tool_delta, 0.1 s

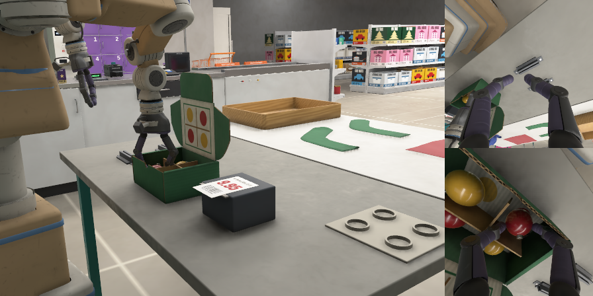R -183 310 1038, 1 100 0, -94 1 34, 45, tips 0 -31 146, 0 31 147. L -403 157 1250, 17 98 1, -4 0 100, 18, tips 0 17 146, 0 -17 147. Base. Camera 358, -1 24 97, 100 3 0

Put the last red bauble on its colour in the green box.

R500500477500500500501t500499500i500501500 L500500500500500500499t500500500i500500500 B500500500
